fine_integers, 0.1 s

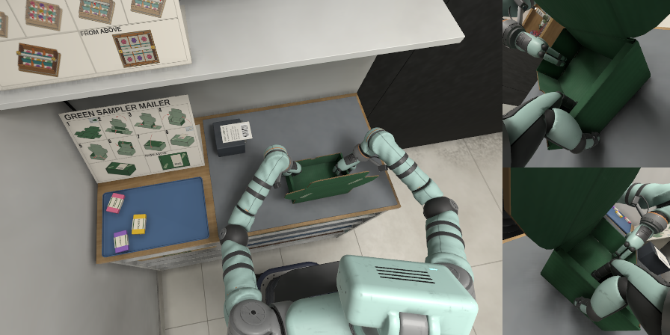R 490 -192 36, -9 -11 -99, -2 99 -11, 3, tips 13 29 102, 17 45 102, 4 46 102. L 528 12 24, 9 18 -98, -4 98 18, 12, tips 13 -26 104, 17 -50 104, 3 -52 105. Base. Camera 164 220 1060, 37 -7 -93, -18 -98 0
49025,-19233,3632,299,-30431,1636,344,1278,2950,10233,1693,4499,10228,432,4608,10214,52783,1166,2364,-530,30341,2808,1246,1264,-2597,10371,1695,-4986,10362,340,-5219,10458,0,0,0

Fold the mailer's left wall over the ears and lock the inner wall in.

48307,-19042,3348,172,-28849,-257,0,1473,4300,9734,1702,3902,10080,374,4664,10263,52943,1306,1508,-541,30288,2947,913,1269,-2932,10279,1705,-5145,10463,342,-5229,10457,-1,0,0
